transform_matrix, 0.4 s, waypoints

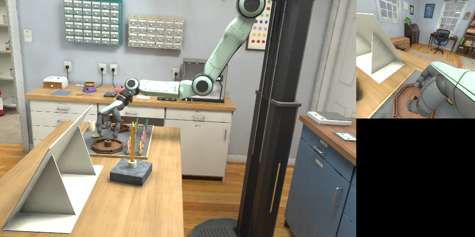R 688 -12 79, -3 48 -88, 100 6 -1, 24, tips 19 27 148, 20 87 150, 8 52 89, -13 48 79. Base. Camera 639 1329 601, -19 -93 -31, -98 18 6
matrix: -0.048 0.998 -0.034 0.688 0.878 0.058 0.475 -0.012 0.476 -0.007 -0.879 0.079; gripper: 0.024; thumb: 0.019 0.027 0.148; index: 0.020 0.087 0.150; middle: 0.008 0.052 0.089; ring: -0.013 0.048 0.079
base: 0.000 0.000 0.000

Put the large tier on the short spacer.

matrix: -0.078 0.996 -0.036 0.692 0.880 0.085 0.467 -0.021 0.468 0.005 -0.883 0.038; thumb: 0.019 0.028 0.148; index: 0.019 0.086 0.150; middle: 0.008 0.053 0.090
